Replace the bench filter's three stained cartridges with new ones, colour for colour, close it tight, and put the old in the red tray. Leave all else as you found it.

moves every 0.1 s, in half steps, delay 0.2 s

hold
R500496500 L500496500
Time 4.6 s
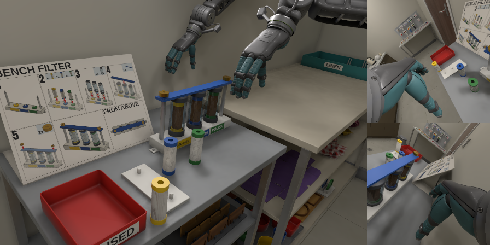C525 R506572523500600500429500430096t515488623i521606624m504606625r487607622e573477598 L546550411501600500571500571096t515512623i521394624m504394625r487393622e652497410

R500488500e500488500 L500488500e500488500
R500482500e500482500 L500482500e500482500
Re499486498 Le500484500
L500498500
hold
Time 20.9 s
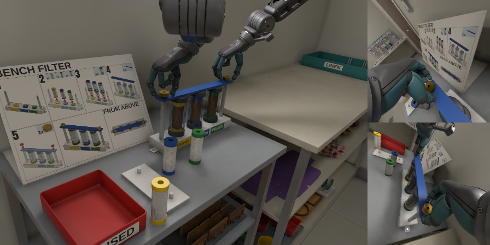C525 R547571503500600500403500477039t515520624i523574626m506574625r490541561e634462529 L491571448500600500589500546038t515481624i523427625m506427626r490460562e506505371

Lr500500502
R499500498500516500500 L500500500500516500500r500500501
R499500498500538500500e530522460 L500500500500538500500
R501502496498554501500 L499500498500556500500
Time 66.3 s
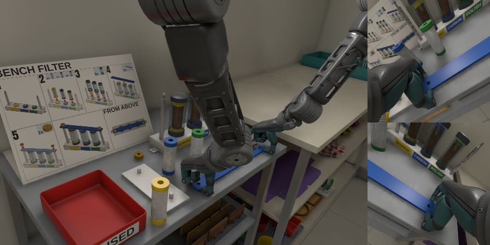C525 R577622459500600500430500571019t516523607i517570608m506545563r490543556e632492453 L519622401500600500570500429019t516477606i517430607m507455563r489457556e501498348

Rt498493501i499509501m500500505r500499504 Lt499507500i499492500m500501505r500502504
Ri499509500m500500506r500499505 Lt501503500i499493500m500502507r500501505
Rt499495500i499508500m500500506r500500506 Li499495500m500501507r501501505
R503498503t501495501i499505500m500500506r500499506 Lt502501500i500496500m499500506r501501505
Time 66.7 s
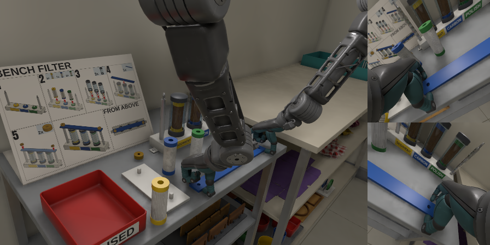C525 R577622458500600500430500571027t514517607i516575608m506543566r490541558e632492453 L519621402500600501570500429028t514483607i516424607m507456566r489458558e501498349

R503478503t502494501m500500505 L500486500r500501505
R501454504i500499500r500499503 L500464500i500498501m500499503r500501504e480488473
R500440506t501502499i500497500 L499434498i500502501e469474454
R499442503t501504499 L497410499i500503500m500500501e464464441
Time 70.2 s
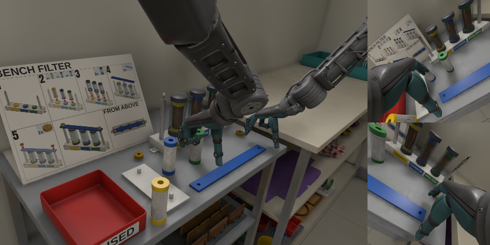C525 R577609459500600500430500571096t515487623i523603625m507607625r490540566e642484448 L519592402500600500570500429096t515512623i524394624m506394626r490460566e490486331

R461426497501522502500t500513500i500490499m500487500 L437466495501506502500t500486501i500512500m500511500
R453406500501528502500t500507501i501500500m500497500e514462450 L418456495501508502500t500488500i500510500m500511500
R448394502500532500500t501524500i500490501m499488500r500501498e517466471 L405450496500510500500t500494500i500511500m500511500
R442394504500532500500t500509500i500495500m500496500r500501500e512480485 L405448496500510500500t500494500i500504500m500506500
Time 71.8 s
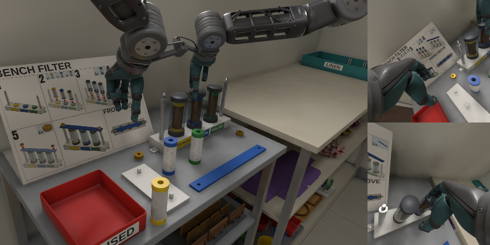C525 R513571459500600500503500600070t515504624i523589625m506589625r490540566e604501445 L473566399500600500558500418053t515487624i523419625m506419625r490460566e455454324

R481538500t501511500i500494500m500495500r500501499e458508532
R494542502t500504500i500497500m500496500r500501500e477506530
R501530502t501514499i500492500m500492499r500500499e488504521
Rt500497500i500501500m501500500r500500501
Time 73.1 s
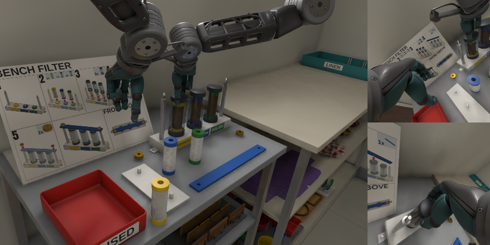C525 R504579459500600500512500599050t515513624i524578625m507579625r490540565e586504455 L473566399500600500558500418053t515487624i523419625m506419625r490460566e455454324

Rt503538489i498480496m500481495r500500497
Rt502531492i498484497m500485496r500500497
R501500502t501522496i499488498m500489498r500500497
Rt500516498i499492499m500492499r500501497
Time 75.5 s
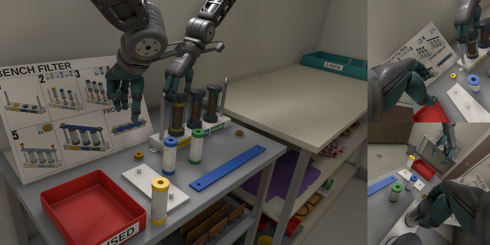C525 R503578458500600500439500421052t517511625i524578626m507579625r490544556e560470530 L473566399500600500558500418053t515487624i523419625m506419625r490460566e455454324

R503504501502586499500t499496500r500499505e631590451
R499502503503594501500t500499500r500499505e616582431
R498500501501602504500t500502500r500499505
R502500499501612504500r500499505e586576389
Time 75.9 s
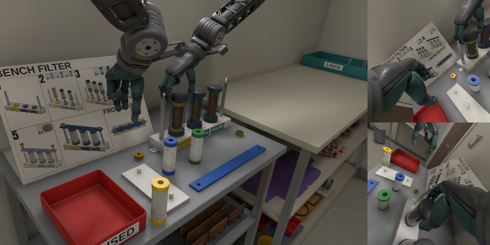C525 R503578459501600500409501458065t515506625i524585626m507586625r490542559e580483525 L473566400500600500558500418053t515487624i523419625m506419625r490460566e455454324

R502502499501618504500r500498504
R497498499501620504500r500499503e525556372
R499500498501620502500
R500500500503620501500e473534376
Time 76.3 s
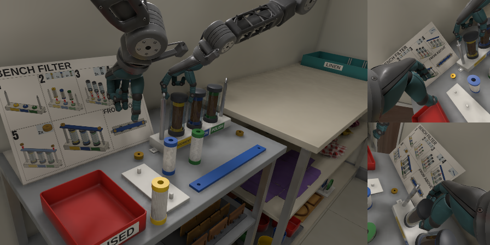C525 R503578460500600500406500533063t515507625i524586626m507586625r490541565e596498505 L473566400500600500558500418053t515487624i523419625m506419625r490460566e455454324

R501500497503620501500e453524381
R499498496503618503500t500503500i499496500m499495500
R501500496501606502500t500509500
R501500496501588502500t500499500i500495500m500495500e444496426
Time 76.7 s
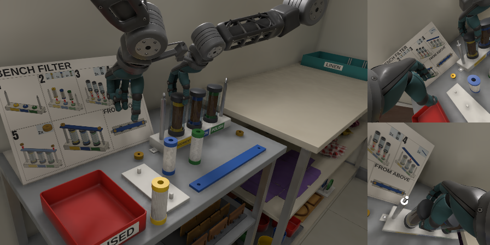C525 R503579460500600500461500592063t515507625i524586626m507586625r490541566e593505481 L473566400500600500558500418053t515487624i523419625m506419625r490460566e455454324

R499500498502554499500i500495500m500495500
R496498501502522499500t501499500i500499500m500499500
Rt501512499i500496499m500496499r500500499
Rt502530495i499489498m500489497r500500497
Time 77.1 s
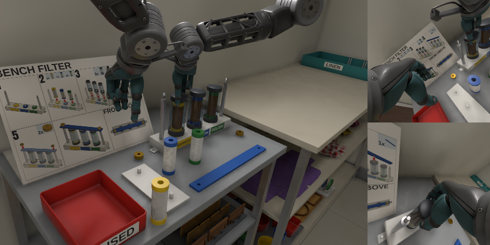C525 R503579460500600500512500599056t514508625i524579626m506579625r490541566e583505466 L473566400500600500558500418053t515487624i523419625m506419625r490460566e455454324

Rt504544487i498480496m499480494
R500498500500486500500t504546485i498478496m499478493r500500497
R499498503500458500500t504544486i498477495m500476493r500500497
R499498503500428500500t503539489i498479496m500479494r500500497e540504571
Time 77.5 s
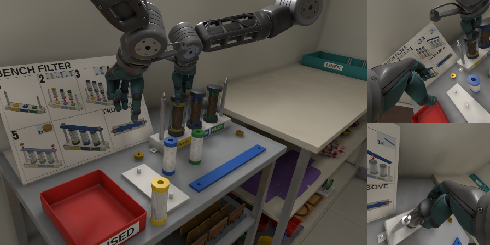C525 R504579459500600500511500599049t515514624i524577625m505578625r490541563e583505465 L473566399500600500558500418053t515487624i523419625m506419625r490460566e455454324

R499498503499402498500t502532492i499484497m500484496r500500497
R499498503499388498500t501525495i499489498m500488497r500501497
R499498503499382498500t500517497i499493499m501492498e539478626
R499498503499380498500t500513499i499495500m501494499r500501498
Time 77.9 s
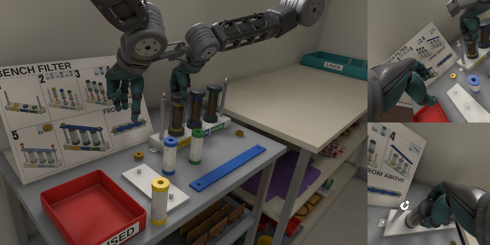C525 R503579459500600500459500591049t515513625i524576625m505577625r490541559e589505477 L473566400500600500558500418053t515487624i523419625m506419625r490460566e455454324

R499498503499380498500t499510499i499496500m501495499r500501498e508454629
R500498500499380498500t498510499i500497499m500496499
R501498502499380498500t498514498i499495499m500494498e461434622
R498498501497386499500t499521497i499491499m500491498
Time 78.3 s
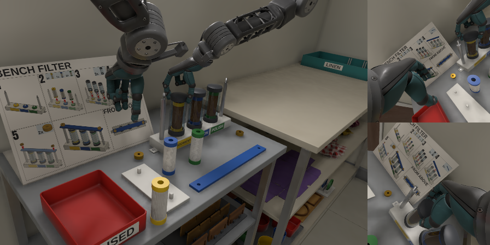C525 R503578459500600501405500532051t516511625i524577626m506577625r490542557e595499501 L473566399500600500558500418053t515487624i523419625m506419625r490460566e455454324

R499496503497394499500t500529494i498487498m500486496
R499496503499402496500t500531493i499486497m500485496e391416577
R496496501499410498500t500530494i499486498r500501500
R497496503499420498500t500523496i499489498m500489497e348394533
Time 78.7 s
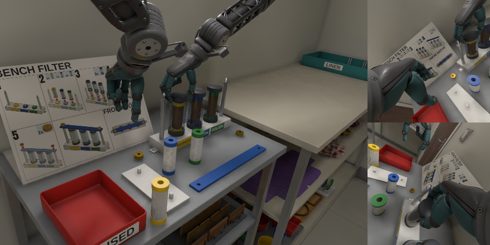C525 R503578458499600501410500456049t516513624i524577625m506577625r490542556e584486523 L473566400500600500558500418053t515487624i523419625m506419625r490460566e455454324

R496496508499448498500t500509499i499496500m500496499r499500500
R496496506499480498500t500499500i499501500m500501500r500499500
R496496501499520498500t499497500i499503500m500503500e540528500
R497498499500552500500t499495500i499504500m500505500e617580488
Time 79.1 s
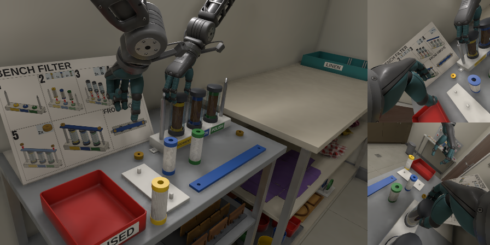C525 R503578458499600500439499421051t517512624i524578625m506578625r490543556e559469530 L473566399500600500558500418053t515487624i523419625m506419625r490460566e455454324

R504502501500576500500t499495500i500507500m500507500r500499504e645598467
R503502503503588501500t499497500r500498506e628588448
R497500503503598501500t499500500r500498506
R498500501501608502500r500499505e597582402
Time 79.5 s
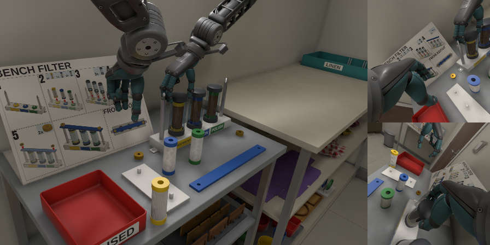C525 R503578458500600499414500449063t516506625i524584625m507584625r490541558e575480528 L473566400500600500558500418053t515487624i523419625m506419625r490460566e455454324

R503502501501616502500t500502500r500500504
R500500500501620504500e543562376
R499500498501620504500
R499498498501620504500e491542372
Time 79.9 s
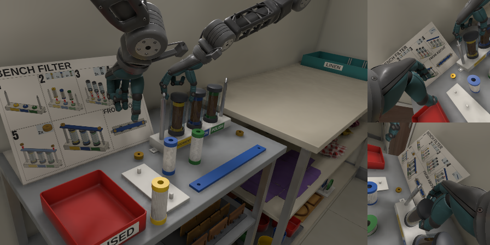C525 R503578460501600499402501521064t515507625i524586625m507586625r490540565e594495510 L473566400500600500558500418053t515487624i523419625m506419625r490460566e455454324

R499500498503620501500
R499500498503620501500
R501500496503614501500t500509500i500495500m500495500e445510382
R501500496503600501500t500499500
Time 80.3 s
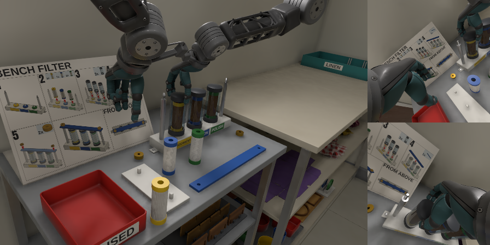C525 R503578460500600499450501587063t515507625i524586625m507586625r490540566e594504485 L473566400500600500558500418053t515487624i523419625m506419625r490460566e455454324

R499498496503564501500t500498500i500495500m500495500e454498453
R497498499500502500500i500495500m500495500
R499498503500444500500t501503500i500499500m500499500
R500500500499406498500t501519498i499493499m500493498r500500499e547498591
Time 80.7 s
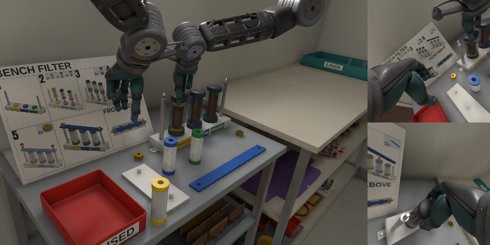C525 R504578459500600500505500600058t514508625i524580625m506580625r490540566e585505466 L473566399500600500558500418053t515487624i523419625m506419625r490460566e455454324

R499500498499388498500t500505500i500498500m500498500r500500501
R496498501499382498500t500510499i499493499m500494499r500500499e538478625
R498498501500382500500t501529494i499485497m499485496r500500497
R498498501500382500500t503546486i498477495m499478493e509456626
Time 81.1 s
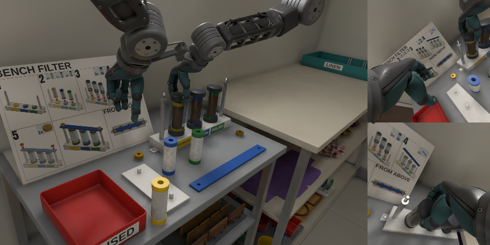C525 R503578459500600500443500582052t516511625i524578625m506578625r490540566e592505482 L473566400500600500558500418053t515487624i523419625m506419625r490460566e455454324

R498498501499380498500t502544487i498479495m500480493r500500497
R498498501499380498500t502541488i498478495m500479494r500500497e463436622
R498498501497384499500t501535491i498481496m500482495
R498498501497394499500t500527495i498485498m500486497r500500497
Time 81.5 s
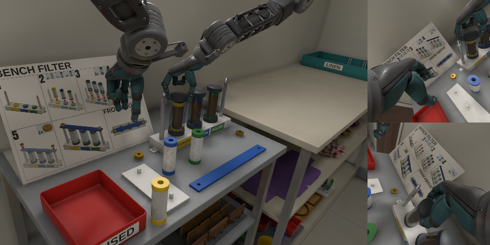C525 R503578459500600501401500513048t516513624i524577625m506576625r490540562e594497507 L473566400500600500558500418053t515487624i523419625m506419625r490460566e455454324

R498498501499402496500t499519497i498489499m500490498e392416579
R498496501499410498500t498513498i499492499m500492498r500501497
R496496501499420498500t499509499i499494499m500494499
R496498508499446498500t500505500i500498500m500497500r500500501e371410514
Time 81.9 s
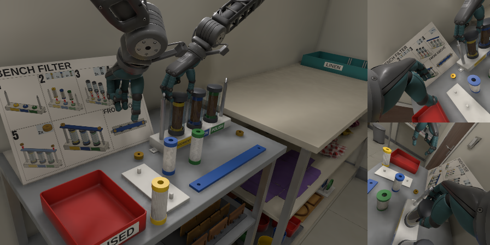C525 R503578458500600500417500443049t516512625i524577626m506577625r490540558e579482526 L473566400500600500558500418053t515487624i523419625m506419625r490460566e455454324

Rt501501500i500501500m500501500
R499498503499516498500t499499500i500503500m500503500e530520500
R497498499501548497500t499496500i500504500m500504500
R502502499502576499500t499492500i499508500m500508500r500499503e644600470
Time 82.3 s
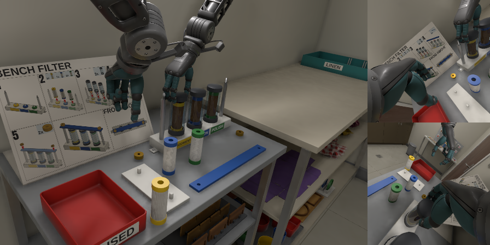C525 R503577458499600499438499421053t517511625i525579626m506579626r490541559e557467530 L473566399500600500558500418053t515487624i523419625m506419625r490460566e455454324

R501502502501590502500t499496500i499506500m500506500r500499505e637596445
R499500503501600504500t499500500r500500505
R498500501501610502500i500500499r500500504e603584395
R500502500501616502500i500499500
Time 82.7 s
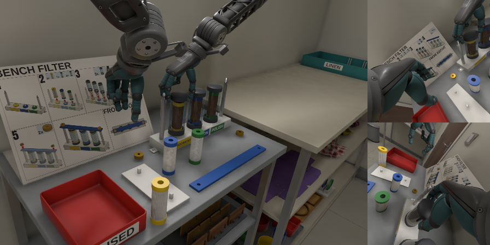C525 R503577459500600500407500463066t516505625i524586626m506586626r490540563e581483525 L473566400500600500558500418053t515487624i523419625m506419625r490460566e455454324

R496498499501620504500t500501500r500500501e542564375
R499500498501620504500
R499500496501620504500t500501500e490544370
R499500498503620501500e465532379
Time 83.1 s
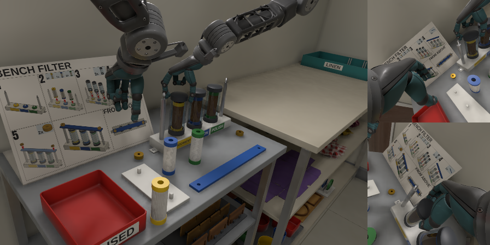C525 R503578460501600499409501541064t515507625i524586626m506586626r490540566e597498503 L473566400500600500558500418053t515487624i523419625m506419625r490460566e455454324

R497498499503620501500e446520385
R499498496501614502500t500508500i500496500m500495500
R500500494501600502500t500499500
R499500496503576501500i500496500m500495500e447496440
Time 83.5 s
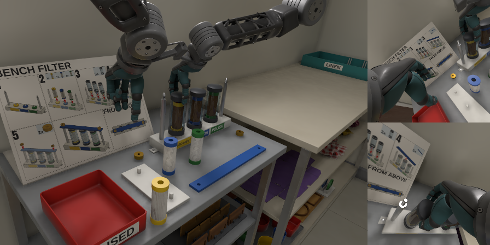C525 R504578460500600500469500595063t515507625i524585626m506586626r490540566e592505480 L473566400500600500558500418053t515487624i523419625m506419625r490460566e455454324

R497498497502540499500i500495500m500495500
Rt500502500i500499500m500499500
R501500497t501518499i500493499m500493498r500501499
R499500498500500500500t500507500i500498500m500499500r500500501
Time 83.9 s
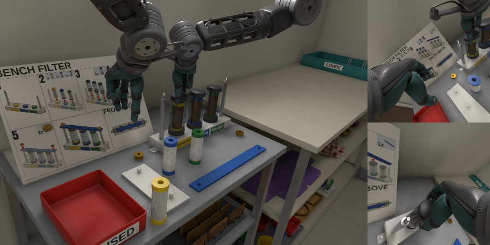C525 R504578460500600500512500599057t515507625i524579626m506579626r490540566e583505467 L473566400500600500558500418053t515487624i523419625m506419625r490460566e455454324

R498500501500498500500t500504500i500497500m500497500r500500501
R498500501500476500500t502523496i499487498m500488497r500500499
R498500501500446500500t504541489i498478495m500479493r500500497
R498498501500416500500t505546485i498476494m500477492e544502582
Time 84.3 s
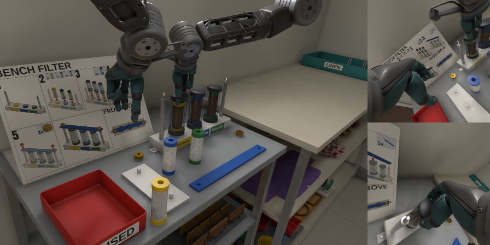C525 R504578459500600500510500599052t515511625i524578626m506578625r490540566e582505466 L473566400500600500558500418053t515487624i523419625m506419625r490460566e455454324

R496498501499396498500t504541488i498479495m500480493r500500497
R497498503499384498500t503534491i498483496m500483495r500500497
R496498501499382498500t502527495i498487498m500487497r500500497e534470626
R498498501500382500500t501519497i498491499m500491498r500500497
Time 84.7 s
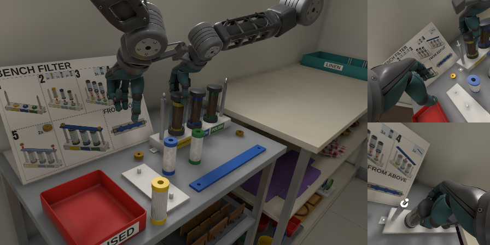C525 R503578459501600500452500588048t515513625i524577625m506577625r490540562e590505480 L473566400500600500558500418053t515487624i523419625m506419625r490460566e455454324

R498498501499382498500t499513498i499494499m500494498r500501497e498450626
R498498501497382499500t499508499i499496499m500496499r500501497
R498496501497382499500t498506499m500496499e449428618
R498496501497388499500t498511499i499494500m500495499r500501499
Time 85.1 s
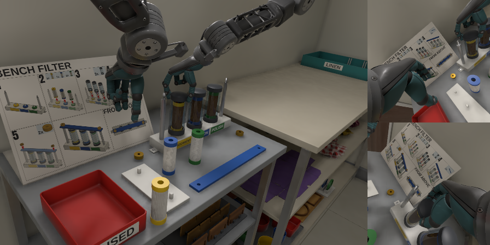C525 R503578459500600501403500523050t516512624i524578625m506577625r490541558e594498504 L473566400500600500558500418053t515487624i523419625m506419625r490460566e455454324

R499496503499398496500t499520498i499490499m500490498r500502500e399416587
R498496501499406496500t500530494i499485497m500485496e389416563
R498496501499414498500t500528494i499485497m500486496r500501499
R497496503499432498500t500517498i499491499m500491498r500500499
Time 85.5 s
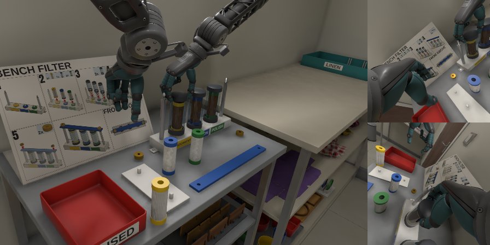C525 R503577458500600501413500450050t516513625i524578625m506577625r490543557e581484525 L473566400500600500558500418053t515487624i523419625m506419625r490460566e455454324

R496496508499462498500t501503500i499499500m500499500r500499500e401430508
R498496505499496498500t500498500i499502500m500502500
R498498501499534498500t499496500i500504500m500504500e576552498
R497498499500564500500t499493500i500506500m500508500r500500502e631590479
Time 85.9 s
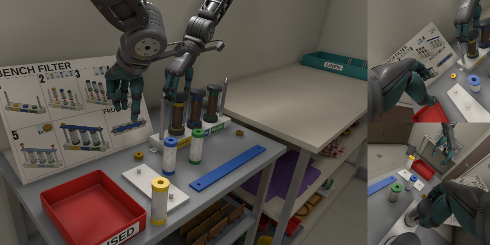C525 R503577458499600500439499421051t517512625i524579625m506578626r490542556e558467530 L473566399500600500558500418053t515487624i523419625m506419625r490460566e455454324

R503502501500582500500t499495500i500506500r500499505e640598459
R501502504503592501500t499499500i500503500m500504500r500499505e628592435
R498502505503602501500r500499505
R500500500501612502500t500502500m501500500r500499504e594582388
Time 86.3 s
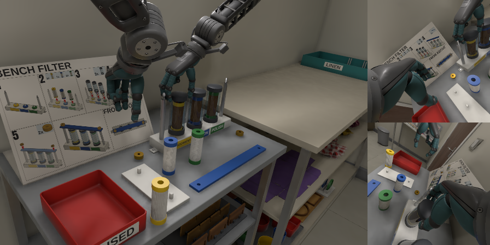C525 R503577459501600499411500454065t515506625i524586625m506586626r490541560e577481527 L473566400500600500558500418053t515487624i523419625m506419625r490460566e455454324

R500502500501620504500r500499503e565570377
R499500503501622504500r500500502
R500500500501622504500e506550368
R502500499503620501500r500500501
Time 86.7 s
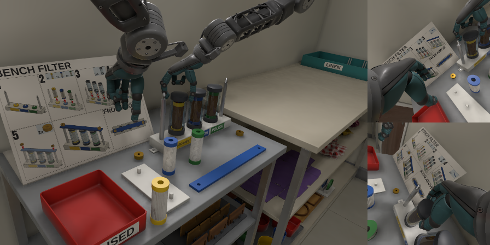C525 R503577460500600499404501529063t515507625i524586625m507586626r490540565e596497507 L473566400500600500558500418053t515487624i523419625m506419625r490460566e455454324

R500500500503620501500e459526379
R499500498503620501500t500501500i500498500m500497500
R500500500503610501500t500509500i500495500m500495500e440506398
R502500495501592502500t500499500m500495500e445500422
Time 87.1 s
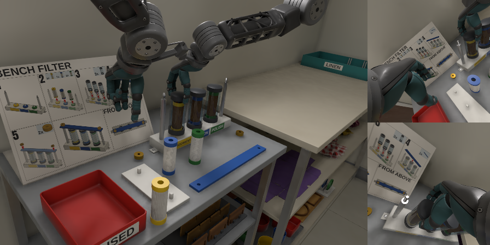C525 R503578460500600499457501590063t515508625i524586625m507586626r490540566e594505482 L473566400500600500558500418053t515487624i523419625m506419625r490460566e455454324

R502500499502540499500i500495500m500495500
R500500500502478499500i500495500m500495500e507500527
R501500502501426497500t501509500i500497500m500497499r500500499
R501498502499398498500t502527496i499491498m500490497r500500497
